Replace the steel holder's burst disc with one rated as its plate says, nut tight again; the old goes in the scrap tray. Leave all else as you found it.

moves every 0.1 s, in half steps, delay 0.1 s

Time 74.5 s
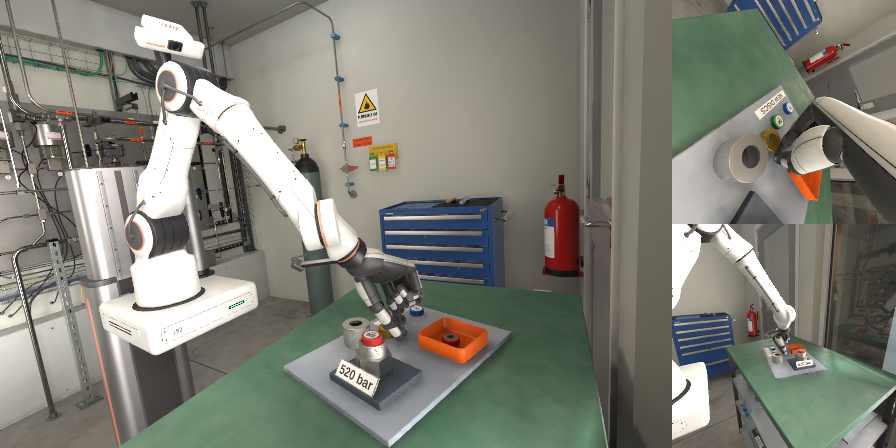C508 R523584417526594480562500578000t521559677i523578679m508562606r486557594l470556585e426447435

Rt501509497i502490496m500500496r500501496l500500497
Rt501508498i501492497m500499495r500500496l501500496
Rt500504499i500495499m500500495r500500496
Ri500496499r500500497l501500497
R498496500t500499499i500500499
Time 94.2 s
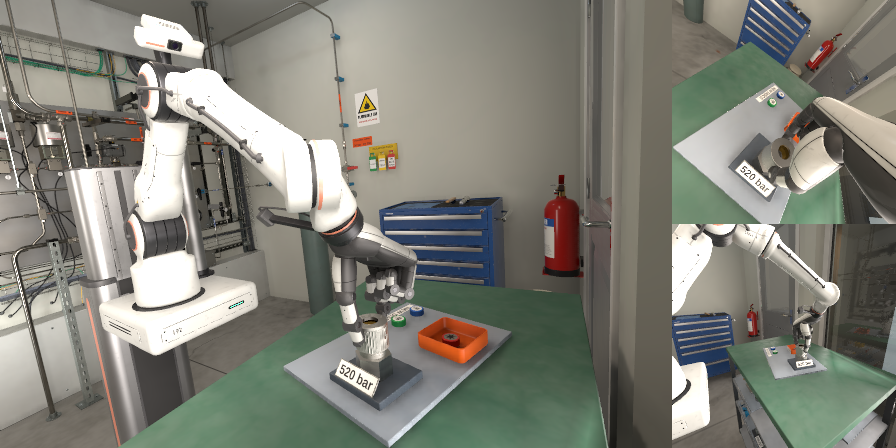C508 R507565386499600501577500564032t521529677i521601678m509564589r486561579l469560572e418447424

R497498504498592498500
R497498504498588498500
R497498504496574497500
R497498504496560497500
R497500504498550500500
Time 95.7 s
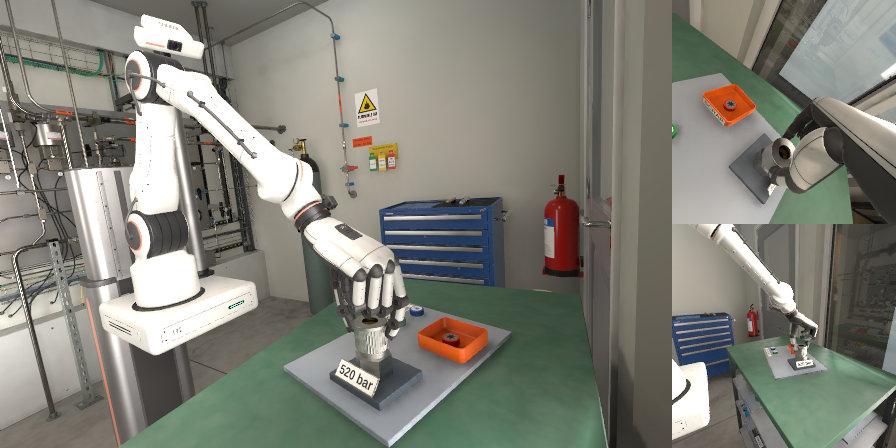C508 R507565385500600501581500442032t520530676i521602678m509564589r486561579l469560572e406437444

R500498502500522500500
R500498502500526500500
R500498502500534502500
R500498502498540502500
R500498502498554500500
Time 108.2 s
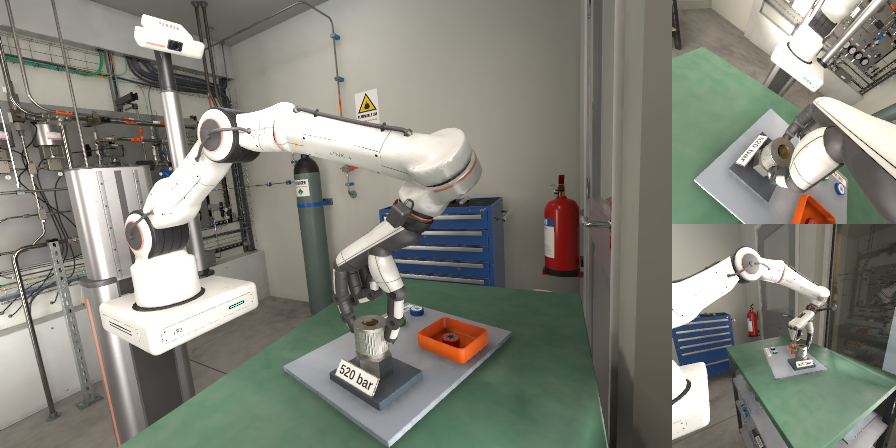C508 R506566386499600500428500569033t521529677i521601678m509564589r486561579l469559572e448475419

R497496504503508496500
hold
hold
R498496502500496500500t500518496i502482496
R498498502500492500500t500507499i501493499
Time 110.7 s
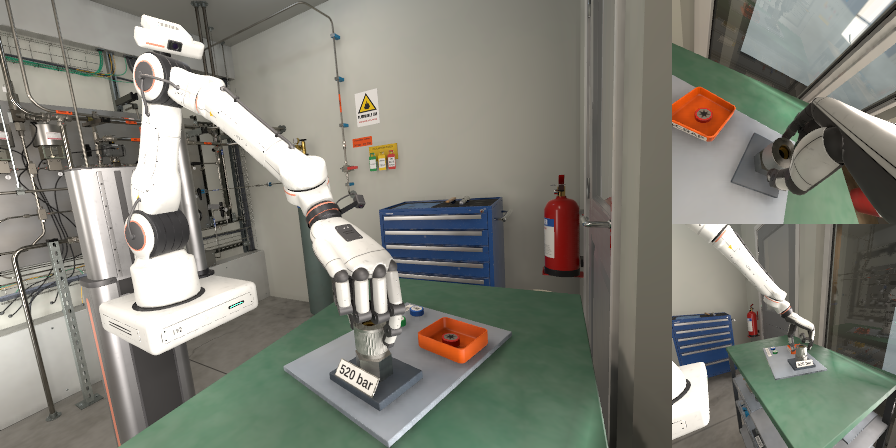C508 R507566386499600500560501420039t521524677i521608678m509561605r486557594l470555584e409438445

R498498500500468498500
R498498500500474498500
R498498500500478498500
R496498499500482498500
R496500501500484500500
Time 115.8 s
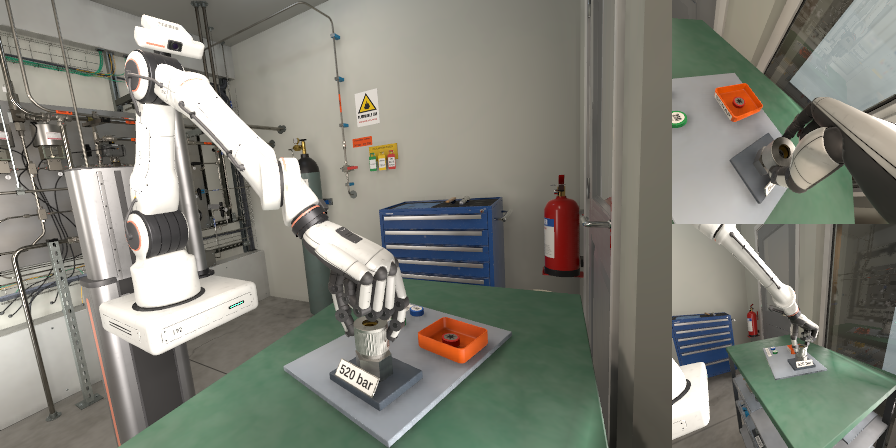C508 R506566385500600501588501453032t520530677i522602678m509564590r486560580l469560572e407438442

R498496502498518500500
R498496502498516500500
R498496500500516500500
R500496500500520500500
R500496500498522500500
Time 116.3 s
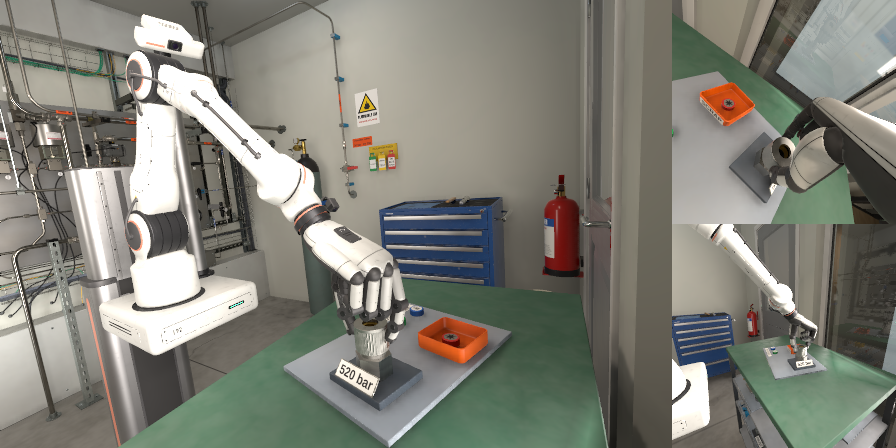C508 R506566385500600501579501439032t520530677i522602678m509564589r486561579l469560572e407437444

R498496500498526500500t505523495
R498496500500532500500
R500496500500542500500
R500496500498558502500
R500496500498568502500
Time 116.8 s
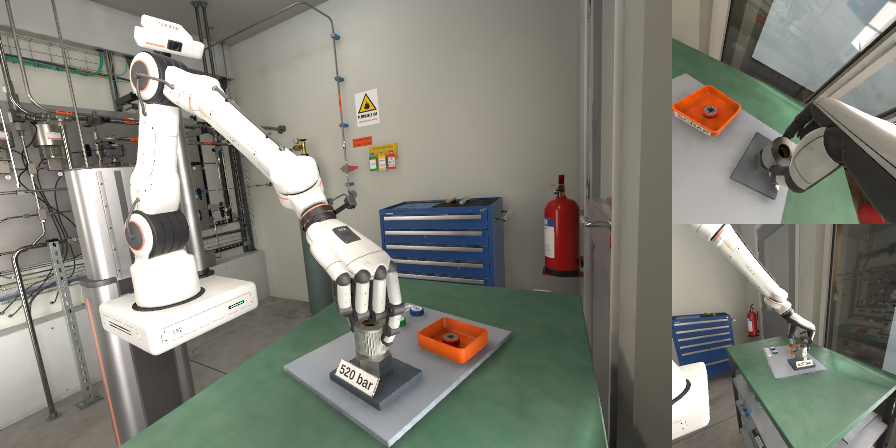C508 R506566385500600501555501417032t522530677i522602678m509564589r486561579l469560572e410438446

R500496500498578500500
R500496500500588500500
R500496500500596502500
R500496500500600502500
R500496500500604502500
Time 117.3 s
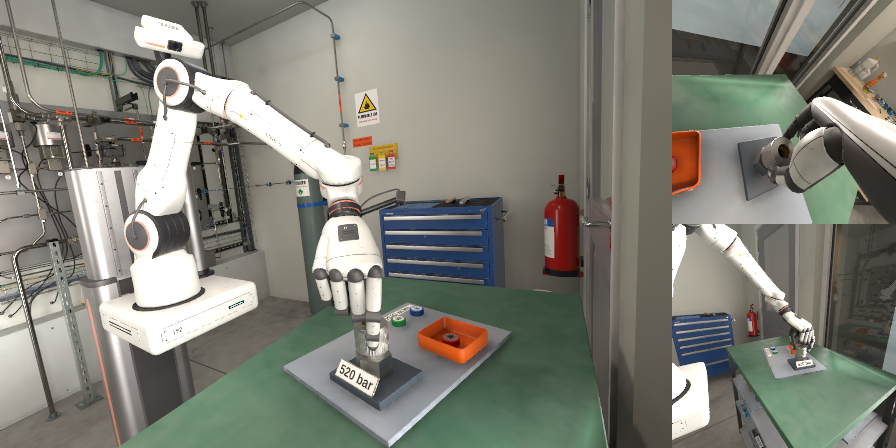C508 R506566385501600500478500402032t522530677i522602678m509564589r486561579l469560572e427446444

R498496500502606502500
R498496500502608502500
R498496500502608500500
R496496499502610500500
R496496499502610500500
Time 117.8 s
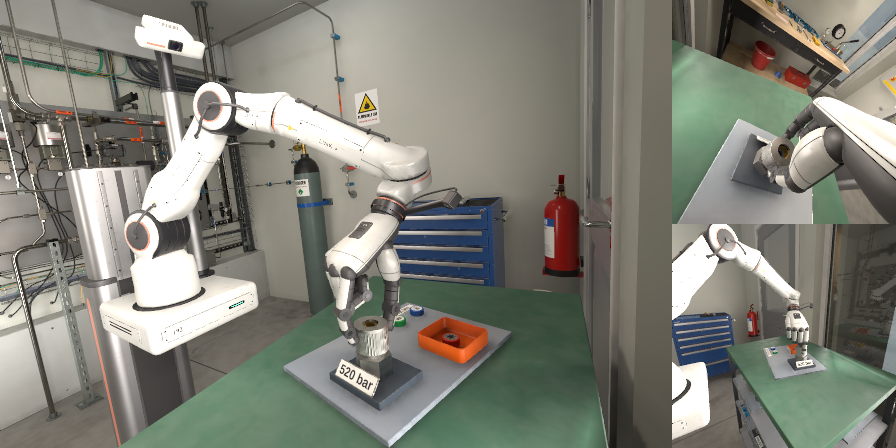C508 R506566386500600499406500467032t522530677i522602678m509564589r486561579l469560572e447464434

R496496499504608499500
R496496499504608499500
R496496499502598498500t501524495
R496496499502576498500
R496496499502552498500
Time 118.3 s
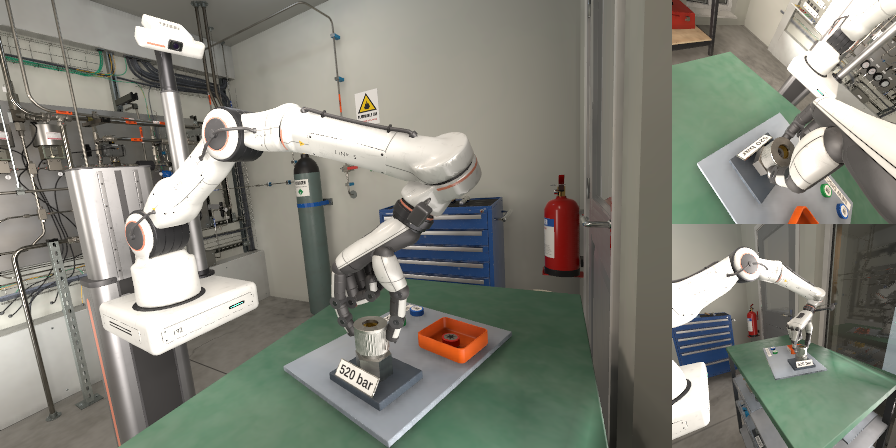C508 R506566386499600499415500552032t522530677i522601678m509564589r486561579l469560572e450475422

R496496501502530498500
R496496501500514498500
hold
hold
R498498500500500500500
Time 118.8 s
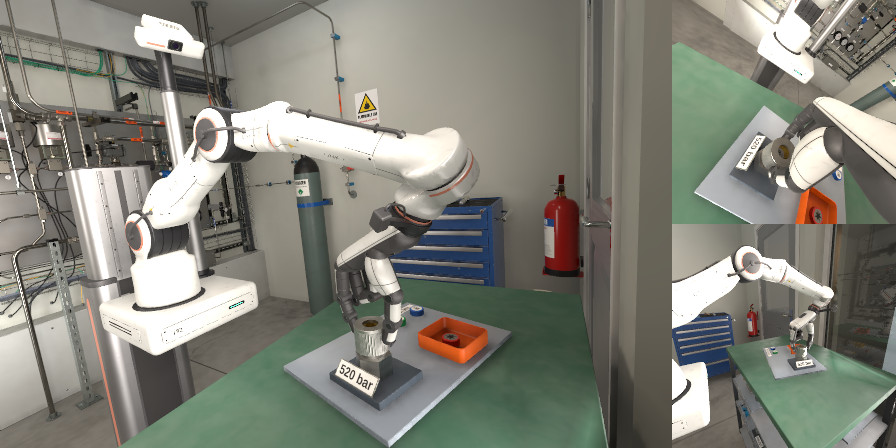C508 R506566386500600500432500573032t521529677i522601678m509564589r486561579l469560572e448475418

hold
hold
hold
R496496501500498498500t502521496i502481496
R494496501500494498500t501509499i501492499
R496496501500482500500t499500500i500501500
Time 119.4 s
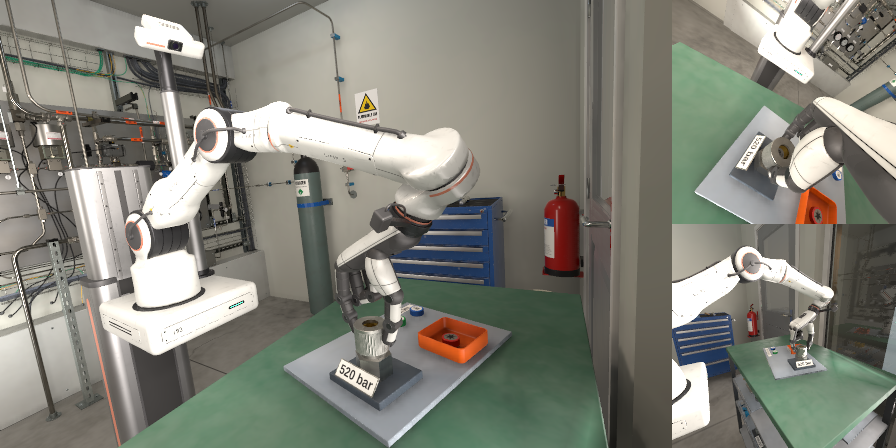C508 R506566386500600500431500572032t521529677i522601678m509564589r486561579l469560572e448475418

R496496499500464500500t500499500
R496498499500436500500t500499500i500502500
R496498499500410500500t500499500i500502500
R498498502498396502500t499496500i500504500m500500501r500500501l500500501
R498496502496396501500t500497499m500499507r500499502l499499502
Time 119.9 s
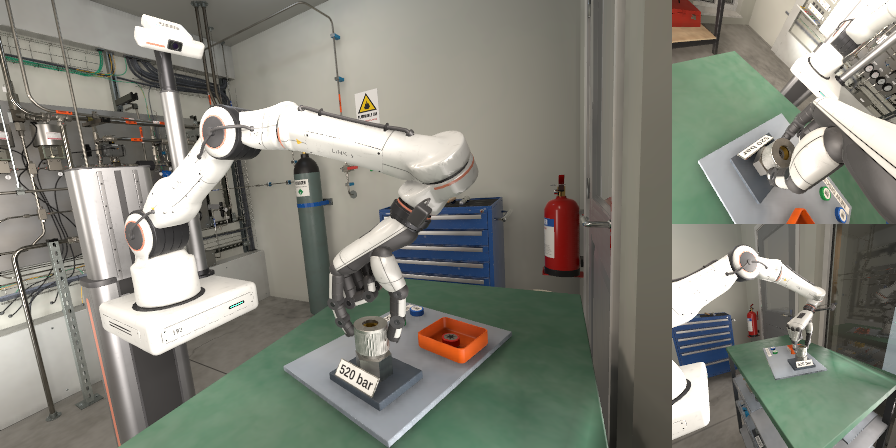C508 R506566385501600501403501524037t521526677i522605678m509564589r486561579l469560572e449470427

R498496500498396502500m500497510r501497509l500497507
R498496498498396502500t500501500i500501500m500498511r500498506l500498505
R500498498496396501500t500501500m500500508l502498507
R500496500496398499500m500501506r500498505l502499505
R500496502498394500500m500500503l502498504
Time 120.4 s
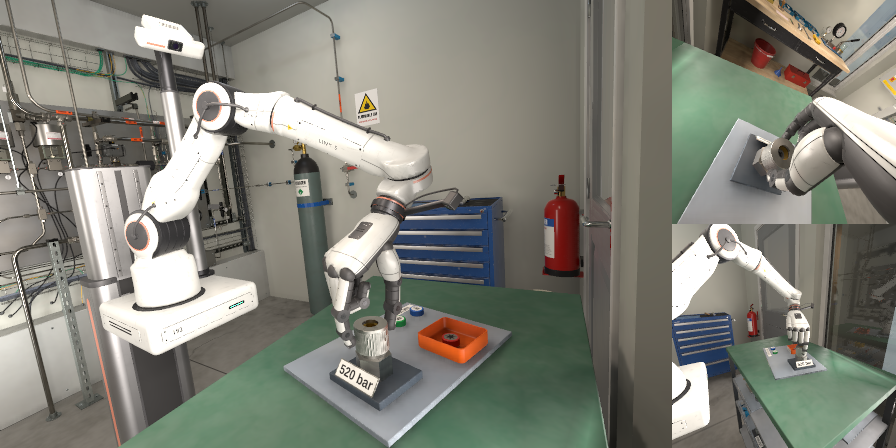C508 R506566385500600501426500433039t521524677i521608678m509562603r486558587l469556580e437453441

R498496502498394500500m500500502r500498504l500500503
R498496500498398500500r499500503l500500502
R498496500498400498500
R498496502498404498500r500501502
R497496504498406498500
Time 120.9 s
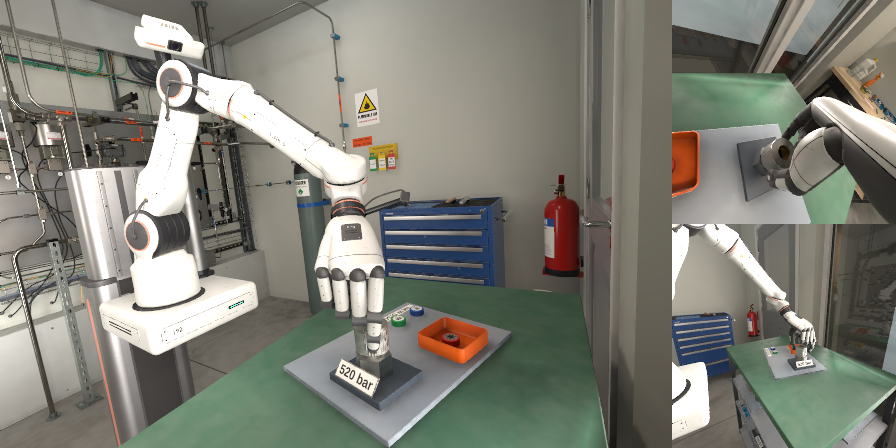C508 R506566385498600501514501401039t521524676i522608678m509562605r486556593l470556585e416440446

R498498502499420496500
R498498500501440496500
R498498502500452498500
R498496500500462498500
R498496500500468498500
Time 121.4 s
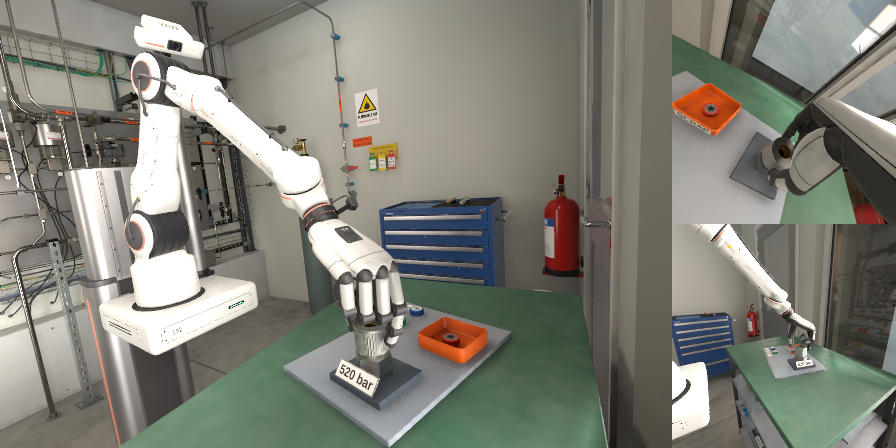C508 R506566386499600500570501428039t521524676i522608678m509562605r486557594l470556585e408438445

R498496498500476498500
R498496498500480498500
R498498500502482498500
R498498500502484498500
R498500502500484498500
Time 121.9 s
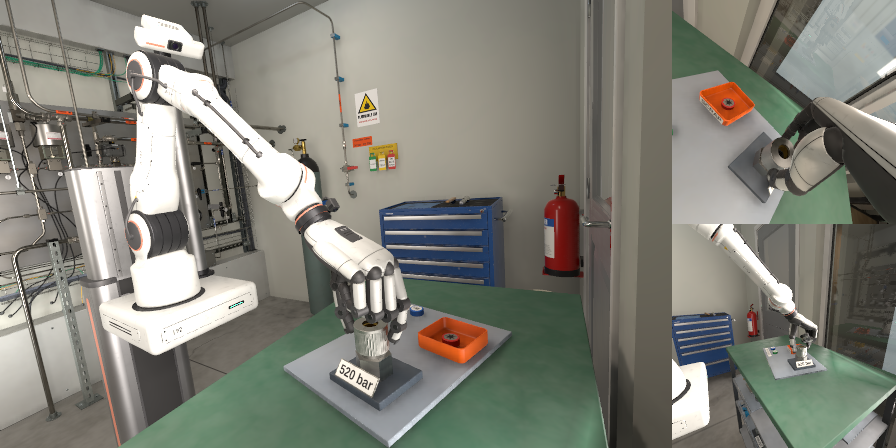C508 R506566385499600500584501445039t521524676i522608678m509562605r486557594l470556585e407438443

R498498502500482500500
R498498502500480500500
R500498500500478498500
R498500502500474500500
R500498502500468500500
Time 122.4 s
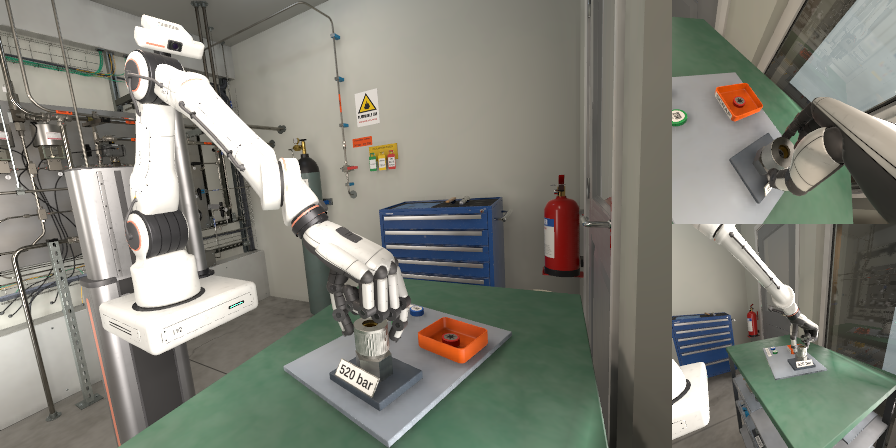C508 R506566385500600500592500461039t521524676i522608678m509562605r486557594l470556585e407438441

R500496500500462498500
R498496500500452498500
R498498500502440500500
R498498500502426500500
R498500500502416500500
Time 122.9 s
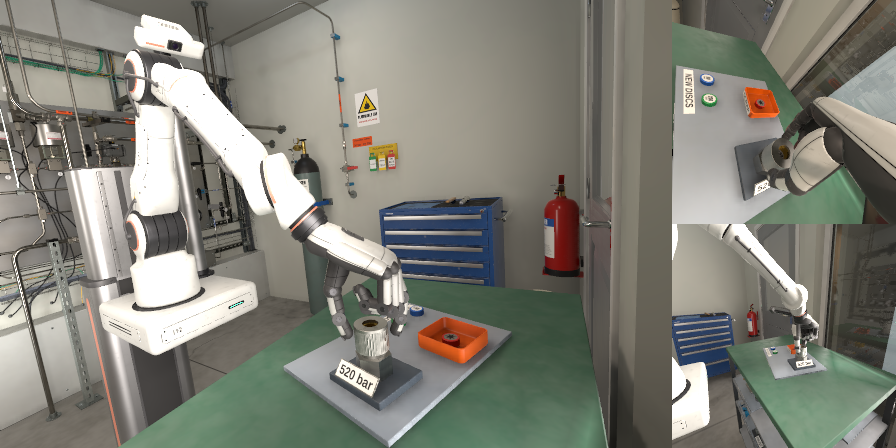C508 R507566385500600499600500507039t521524676i522608678m509562605r486557594l470556585e411441433

R496500501500406500500
R496500501502400502500
R494502499501400504500
R494502499501402504500
R494502501501418504500
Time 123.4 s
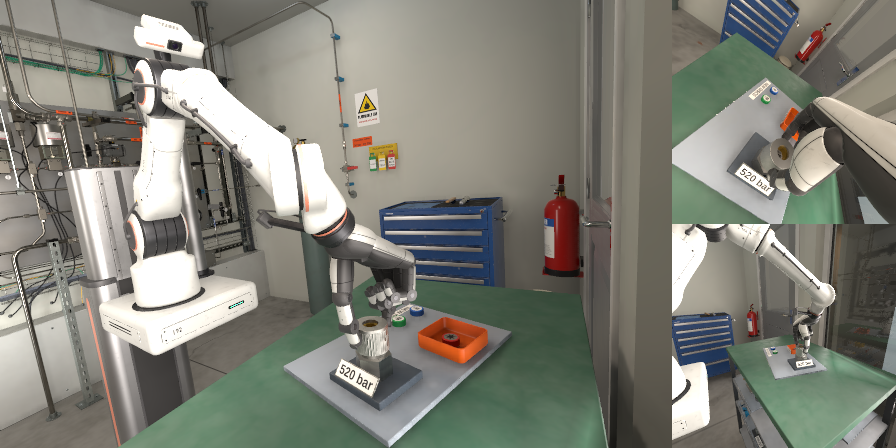C508 R507566386502600499557500583039t521524676i522608678m509562605r486557594l470556585e426455418

R494500501501440504500
R496500501501462504500
R496500499501480504500
hold
hold
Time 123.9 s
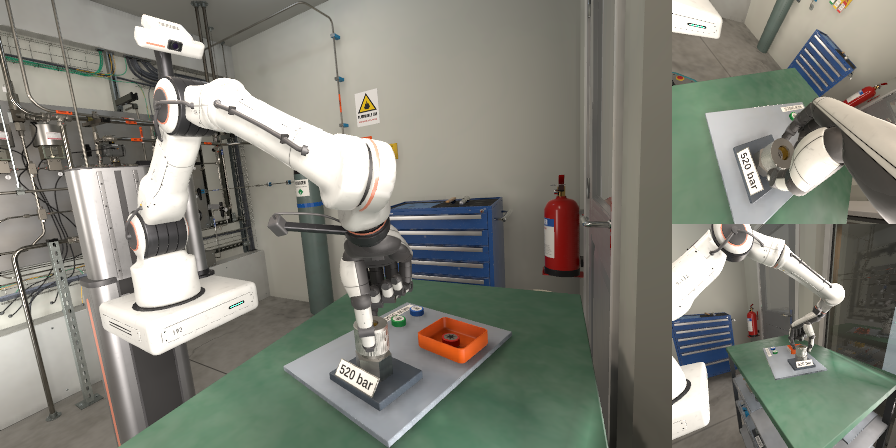C508 R507566386501600500519500598039t521524676i522608678m509562605r486557594l470556585e432461415

hold
Rt500504500i500497500
Rt500506500i500495500
Ri500495500
R498498502500502500500t500499500i500495500
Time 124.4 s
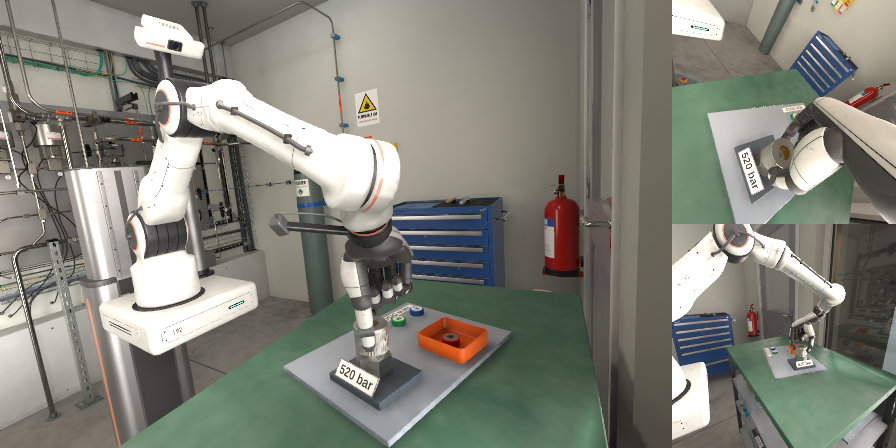C508 R506566386500600500518500598034t521528677i522604678m509562605r486557594l470556585e433462415

R498498502500510500500t500501500i500499500
R498498500500518500500t501513498i501489498m500500498r500500498l500500498
R498498500500534500500t502526495i502479495m500499495r500500496l501500496
R498498502500550498500t503533492i503470492r500500496
R498498502498572498500m500500495r500500496l501501496
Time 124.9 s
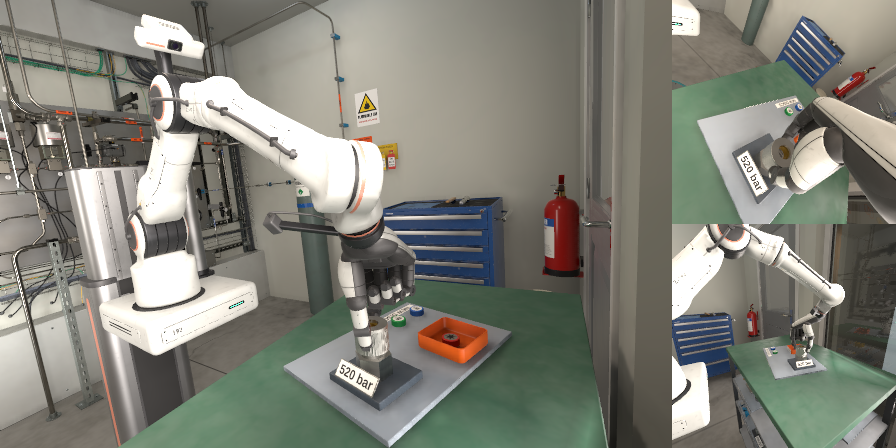C508 R506566386499600500542500591030t521530676i522602678m509561601r486557590l470556581e428457417

R500498502498592498500i504470492m500500495r500500496l501501496
R500498502500600498500t503532492r500500496
R500498500499602496500m500500496r500501496l500501497
R498498502499594496500m500500496r499501496l500501497
R498498502498586498500
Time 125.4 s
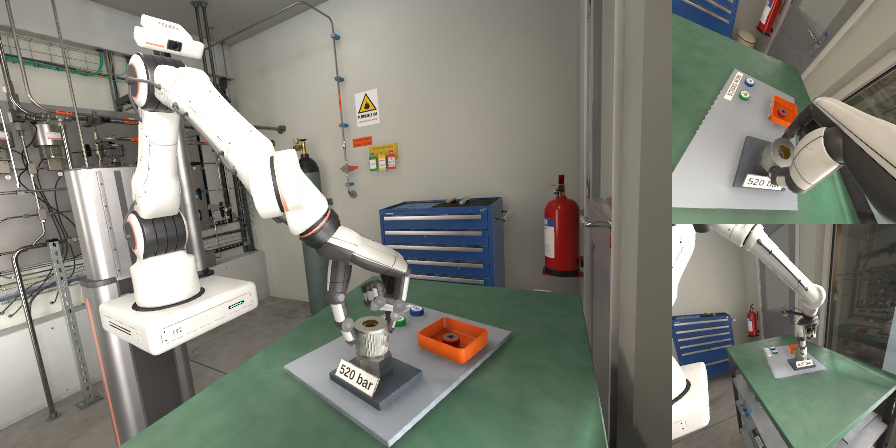C508 R507566386499600501597500523030t520530676i522601678m509562594r486557584l470558576e413443430

R498498502496576497500t504532492m500501496r499501496l500501497
R500498502496562497500
R498498502498548500500
R498498502498540500500t505532492m500502498r500502499l500501499
R498498502498532500500
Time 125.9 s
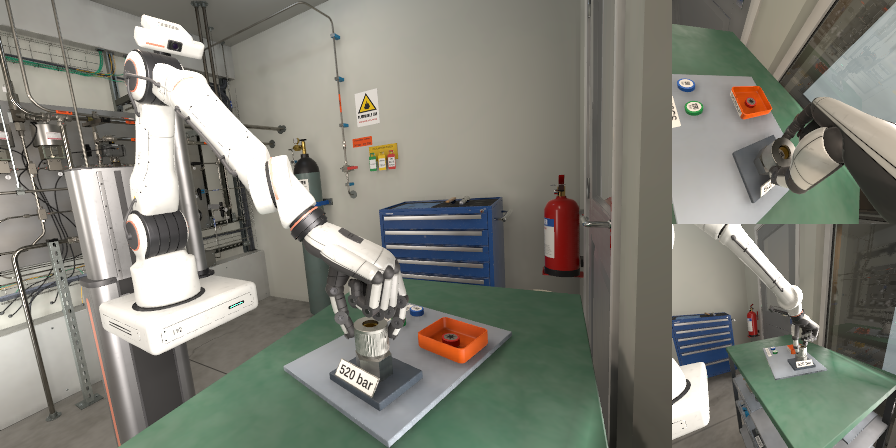C508 R507566385500600501595500468031t520530676i522601678m509563590r486558580l469559573e407438440

R498498502498526500500
R500498500498524500500r500502499
R498498502498520502500
R498498502498518502500
R498498502498516500500
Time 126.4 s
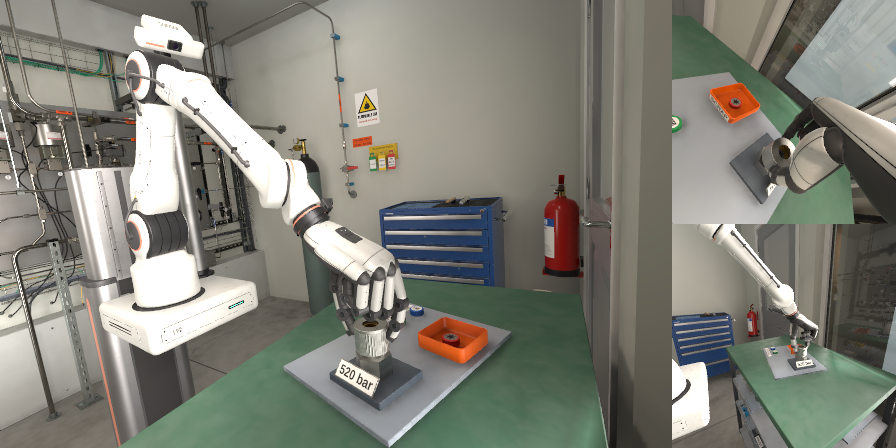C508 R507566385500600500585501448032t521530676i522601678m509564589r486561579l469560572e407438443

R498498502500516500500
R498498500500518500500
R498498500500520500500
R498498502500524500500
R498498500498528502500
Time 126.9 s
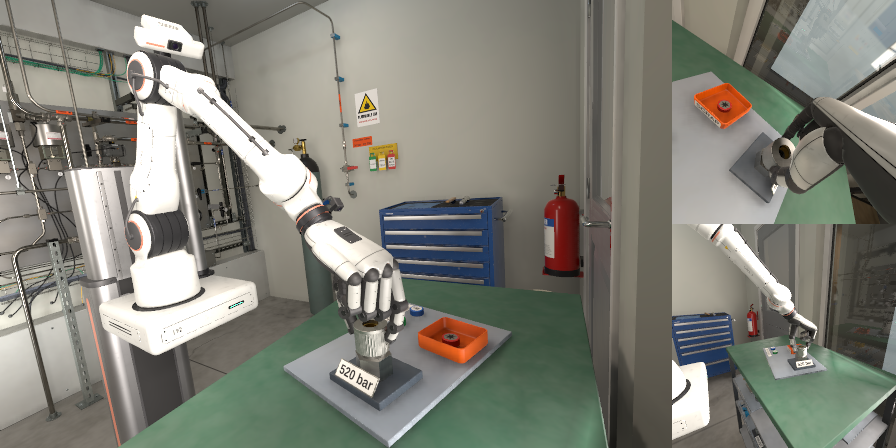C508 R507566386500600501574501433032t520530676i522602678m509564589r486561579l469560572e407438444

R498498500498536502500
R498498500500548500500t506532492
R498498500500560500500
R500498500498562500500
R500498502498558502500
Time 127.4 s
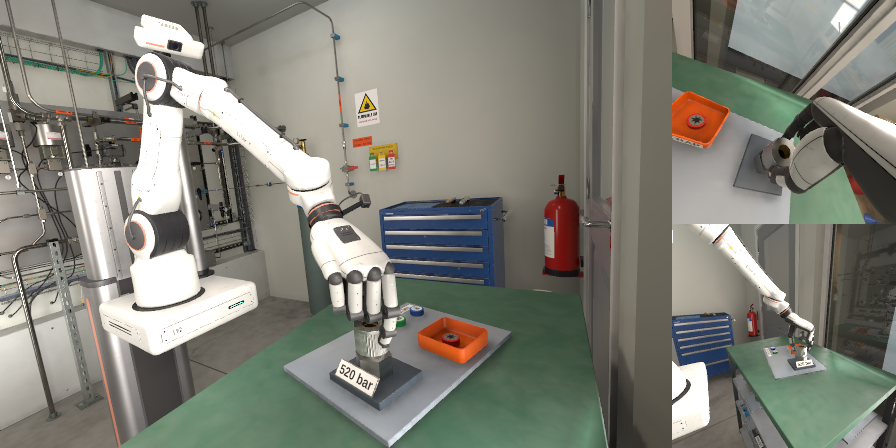C508 R506566385501600501541501409032t522530676i522601678m509564589r486561579l469560572e411438446

R500498500500550502500
R500498500500538502500
R500498500500530502500
R498498500500530502500
R498498502500530500500
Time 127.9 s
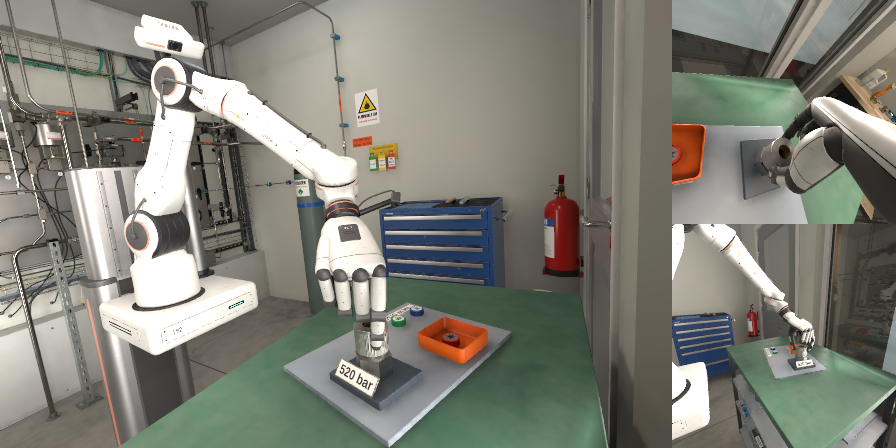C508 R507566385500600500500500400032t520530676i522601678m509564589r486561579l469560572e420442446

R498498502500530500500
R498498500500532502500
R498498500502532502500
R498498502502530500500
R496498501500530500500t509532492
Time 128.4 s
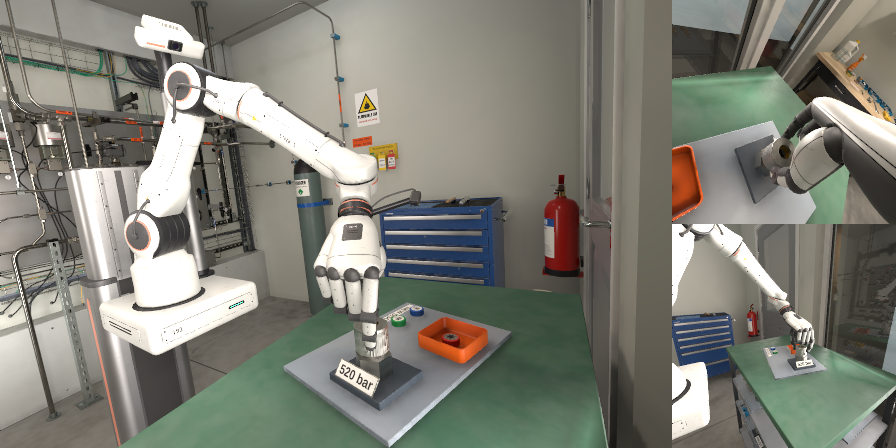C508 R507566385500600500473500404031t518530676i523602678m509564589r486561579l469560572e427445445

R496498501500532500500
R498498502502532500500
R498498502502528500500t512532492
R496498501500520500500
R498498500500494500500t516531492
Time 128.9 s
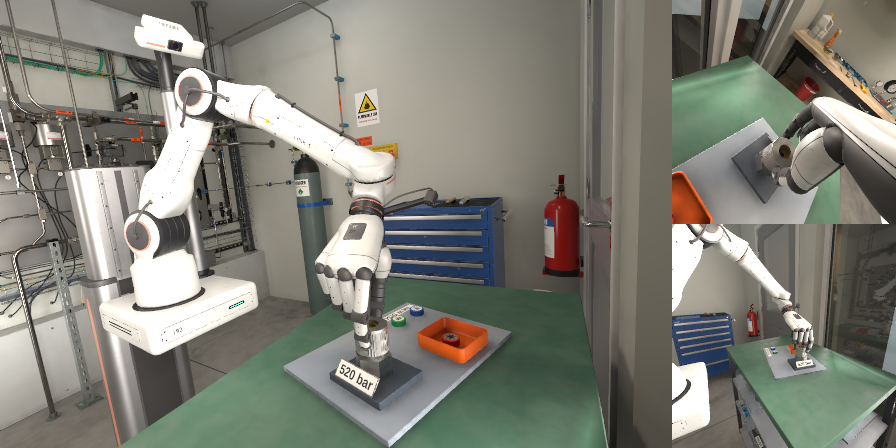C508 R507566385500600499452500412031t515531676i524602678m509564589r486561579l469560572e432449443

R498498500
Rt516532492i501470491
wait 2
Rt510520496i501482496
R498496500t502503500i501497500
R498492500t500499500i501501500
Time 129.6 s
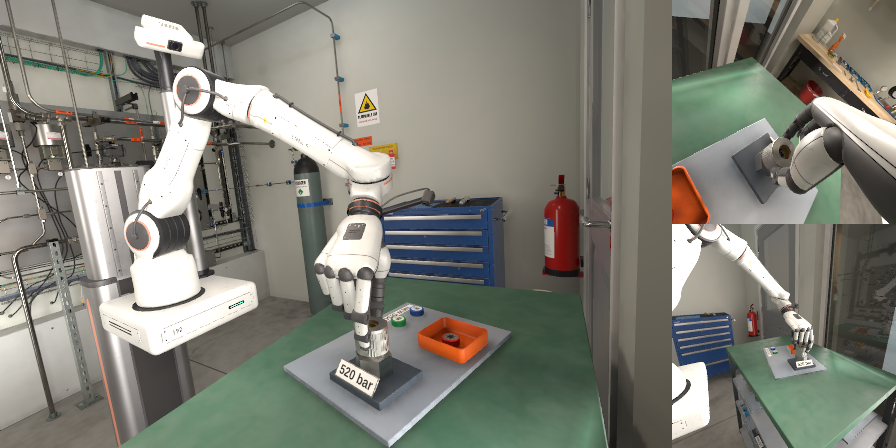C508 R507566385500600500458500409032t517530676i522602678m509564589r486561579l469560572e431448444

R498490500t500499500i500501500
R498482502t500499500i500501500
R496470501t500498500i500502500
R491452503498496498500t502492500i500507500m500499505r500498503l501498503
R484438507497490495500t502488500i499514499m500498510r500499505l501497504
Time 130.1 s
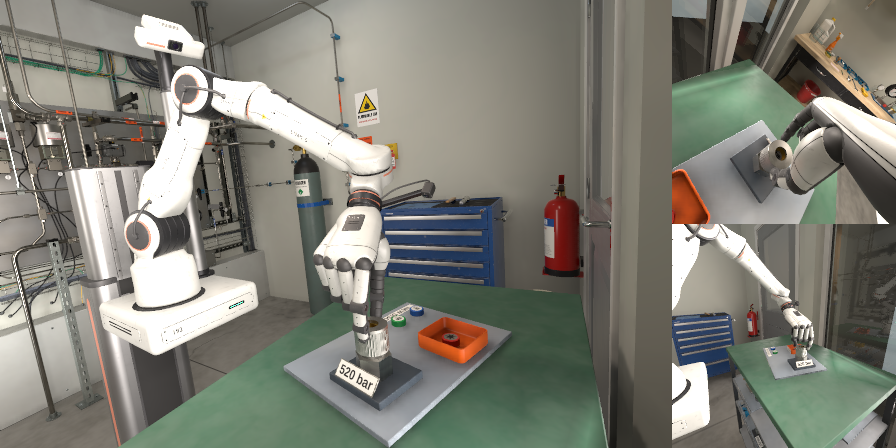C508 R507561385500600500457500410037t517527676i523606678m509564589r486561580l469559572e429447444

R475438514493480493500t503490500i499511500m500497511r500496507l501497508
R466444518489472492500i499505500m500499509r500498508l500499505
R462450520488470490500m500500506r500499506l500499504
R462454520488468490500t501500500m500500504r499501505l500500502
R462458520488468490500t501500500r500500503l501500502
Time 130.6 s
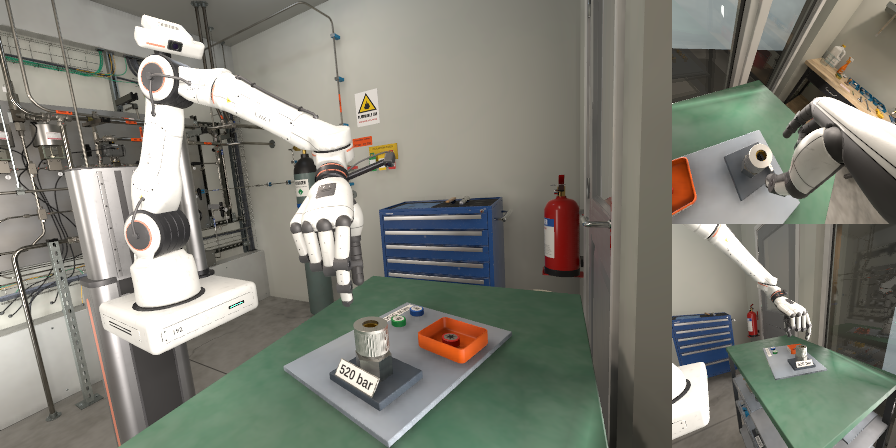C508 R499545390511599491482493402053t521516676i522617678m509562604r486557591l469556581e404436453

R462462520490470490500r500500503l501500502
R462466520490470490500l501500502
R464474518490470490500l500500502
R471484515492476490500
R478494510493484493500
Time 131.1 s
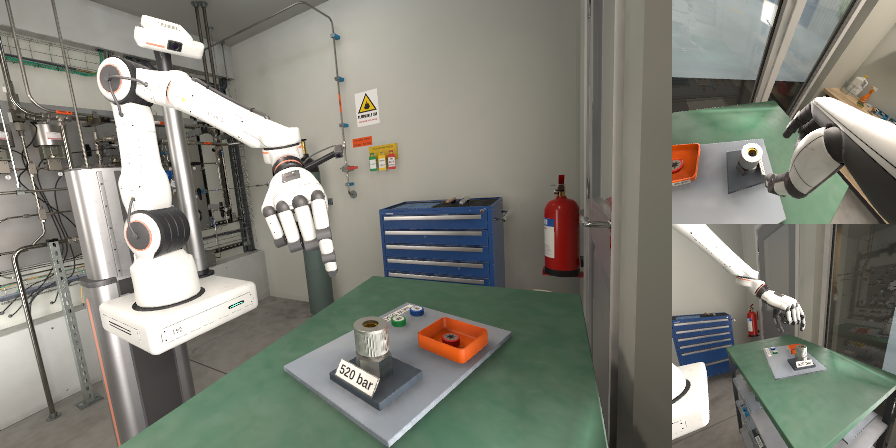C508 R491537395523596486508484402052t521516676i522617678m509561605r486557594l469556584e379433459

R487502506496490497500
R493504503
R498504500500498500500
hold
hold
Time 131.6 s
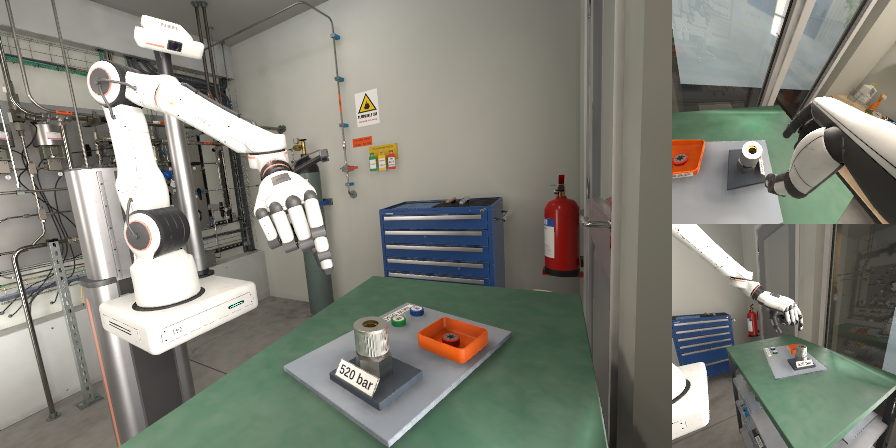C508 R489537395525596486513482403052t521516676i522617678m509561605r486557594l469556584e375434460

hold
hold
hold
R500500500
hold
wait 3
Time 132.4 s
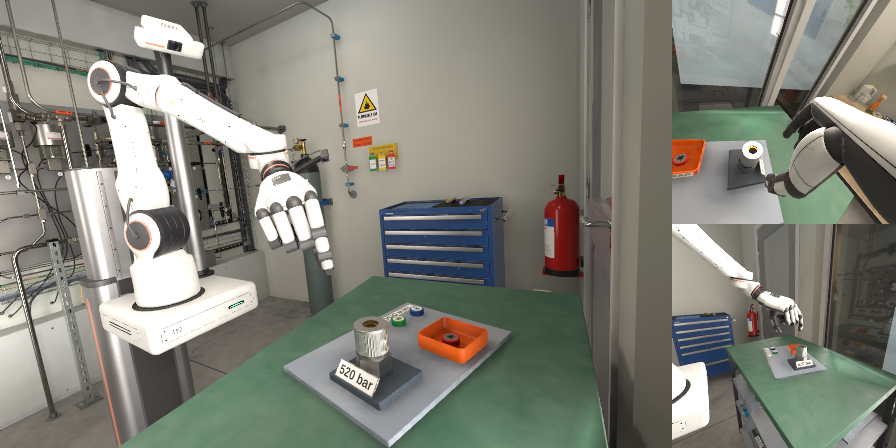C508 R489537396525596486513482403052t521516676i522617678m509561605r486557594l469556584e376434460

hold
hold
hold
hold
hold
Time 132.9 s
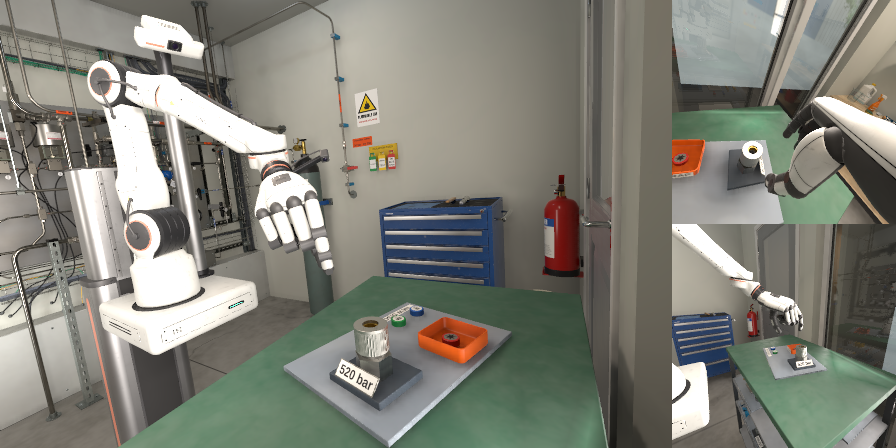C508 R489537396525596486513482403052t521516676i522617678m509561605r486557594l469556584e376434460

done
